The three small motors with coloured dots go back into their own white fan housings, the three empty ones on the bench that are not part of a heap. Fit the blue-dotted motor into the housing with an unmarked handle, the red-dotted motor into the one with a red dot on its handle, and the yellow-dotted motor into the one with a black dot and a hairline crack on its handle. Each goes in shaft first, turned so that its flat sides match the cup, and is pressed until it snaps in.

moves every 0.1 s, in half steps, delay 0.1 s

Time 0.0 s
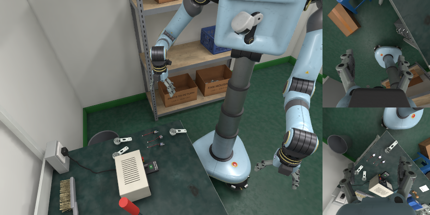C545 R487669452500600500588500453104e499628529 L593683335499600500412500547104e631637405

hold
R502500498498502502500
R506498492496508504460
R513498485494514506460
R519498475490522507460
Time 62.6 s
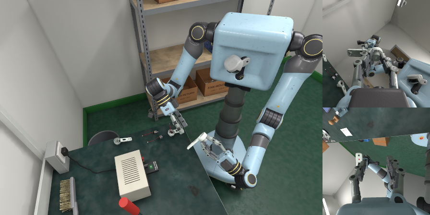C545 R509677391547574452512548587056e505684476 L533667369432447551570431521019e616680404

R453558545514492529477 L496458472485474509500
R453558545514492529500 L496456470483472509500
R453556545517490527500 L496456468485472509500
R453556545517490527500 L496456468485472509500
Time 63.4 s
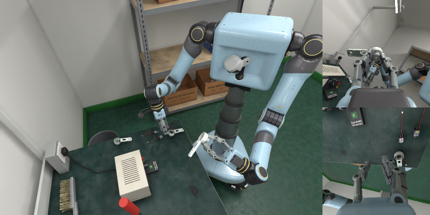C545 R487704413516597479480524595033e502685491 L531647354422447533559452565019e618681404

R455552544523486521500 L496456468483470509500
R457554544523486521500 L496454468483470509500
R464554538519488517500 L496452468484472507500
R474554527513492513500 L496452468486472507500
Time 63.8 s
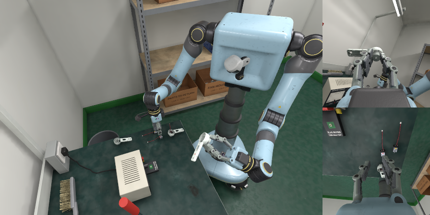C545 R478714421505600494469507595033e504686492 L530638348419446523547463580019e617680403

R485546515510494509500 L496454466485470509500
R496532506 L496454466483470509500
R500518500 L496452468484470507500
L496454468486470507500
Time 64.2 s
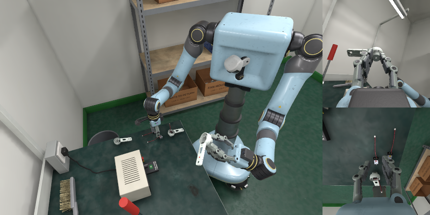C545 R475723424500600500465500594033e507688493 L529628340419443512530477592019e616679401

L498454468486470507500
L498452466486470507500
L496452466486470505500
L496454466486470505500
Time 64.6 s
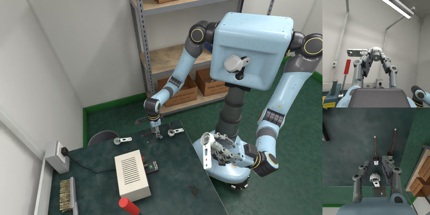C545 R475723424500600500465500594033e508688493 L528618333420440501509489599019e614676399

L496452468486470507500
L498452466488468507500
L498452466488468505500
L498454468490470503500
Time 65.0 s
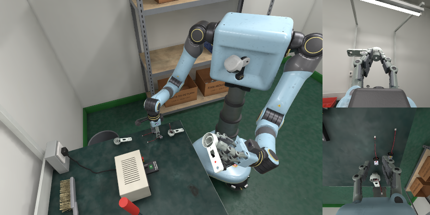C545 R475723424500600500465500594033e508688493 L528607325424436489486499599019e610673396

L497460474492476504500
L499474482494482504500
L499484490496490502500
hold
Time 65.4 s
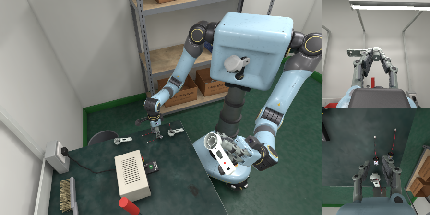C545 R475723424500600500465500594033e508688493 L527600320428433481470505595019e607669393

hold
hold
hold
R502508500
R502520500500498500500
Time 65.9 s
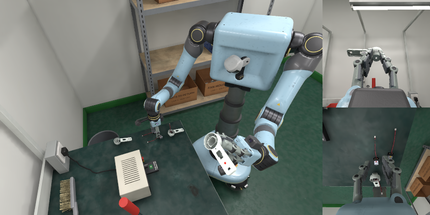C545 R475723424500600500465500594033e508688493 L527600320428433481470505595019e607669393

R502532500500494500500
R502538500
R502534502500498500500
R502528502
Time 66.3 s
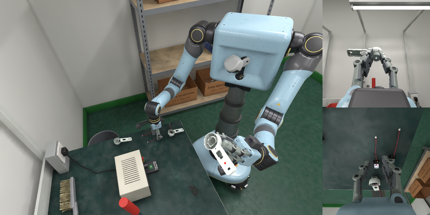C545 R476731424500600500463500593033e511689494 L527600320428433481470505595019e607669393

R500518500
R500510500
hold
hold
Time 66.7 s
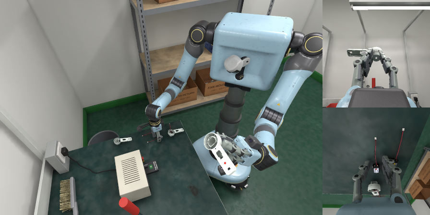C545 R475735424500600500462500593033e512690494 L527600320428433481470505595019e607669393

R500500500500500500480
hold
hold
hold
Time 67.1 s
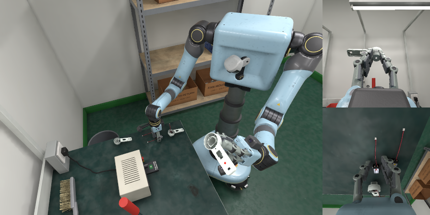C545 R475735424500600500462500593024e512690494 L527600320428433481470505595019e607669393

hold
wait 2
R502498500500500500490
hold
hold
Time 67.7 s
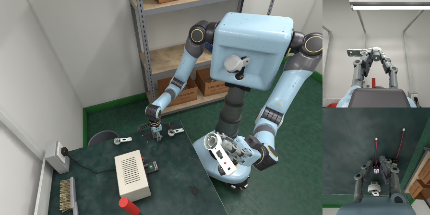C545 R476735424500600500462500593020e512690494 L527600320428433481470505595019e607669393

hold
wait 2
R500492502
R500480500
R500464500498500500500
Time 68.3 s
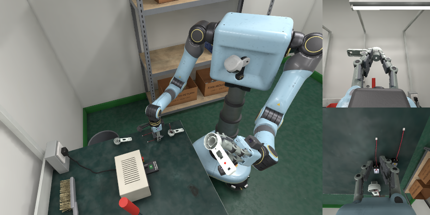C545 R476734424500600500463500593020e511690494 L527600320428433481470505595019e607669393

R502450496498498500500
R505440482492496500500
R508430464484496497500
R515422449478492497500
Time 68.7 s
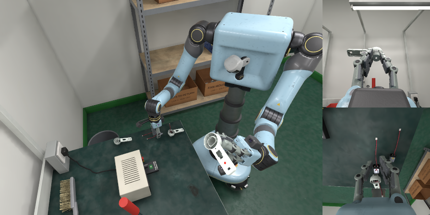C545 R476722421500600495461504592020e508688492 L527600320428433481470505595019e607669393

R517418439474490497500
R520416435472490496500
R520416433470490496500
R520416433468490498500
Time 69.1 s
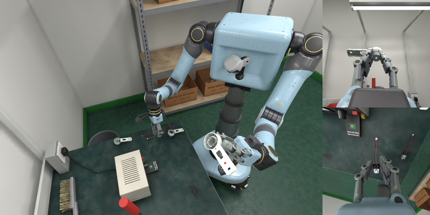C545 R480704407503597476455523586020e505686485 L527600320428433481470505595019e607669393

R520414433468492498500
R518414435470492498500
R518416435470490498500
R520416435470490500500
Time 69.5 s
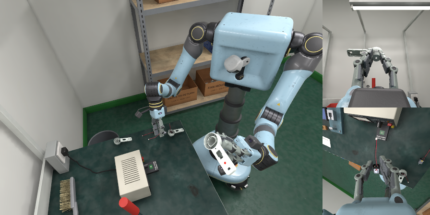C545 R484685393507589455450542576020e503683476 L527600320428433481470505595019e607669394

R520414435470490500500
R520412435470492500500
R520412435468492500500
R518414435468492500500
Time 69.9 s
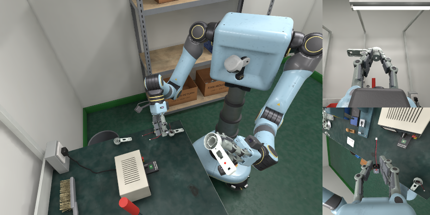C545 R489666378510577437445557561020e503679464 L527600320428433481470505595019e607669394

R518414435470492500500
R520412435470492500500
R520412435470492500500
R520412437470492502500
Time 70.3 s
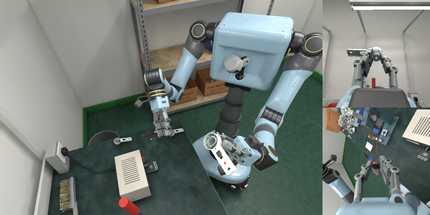C545 R493647364515561422442569543020e505674452 L527600320428433481470505595019e607669394

R520412437470492502500
R520412437470492500500
R520412437470494500500
R518412437468494502500
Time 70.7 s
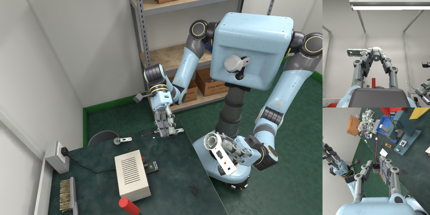C545 R497628349520543412439576523020e508666441 L527600320428433481470505595019e607669394

R517412439470494502500
R519412439470494500500
R519412439470494500500
R519412439470494500500
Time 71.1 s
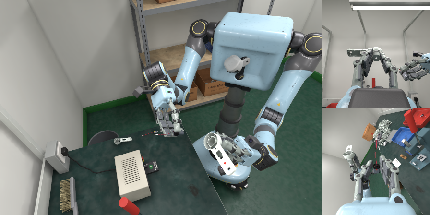C545 R502609335525523406438578503020e511657431 L527600320428433481470505595019e607669394

R517414439472494502500
R519416439472496502500
R521422445474496501500
R524448459480498499500
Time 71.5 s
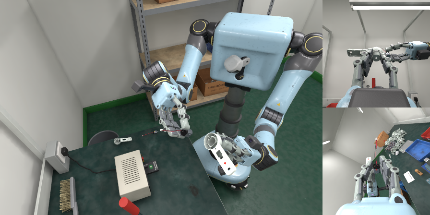C545 R506590322529503404437576484020e514646423 L527600320428433481470505595019e607669394

R527474478486498499500
R523496491492500500500
R516508501
R508508502
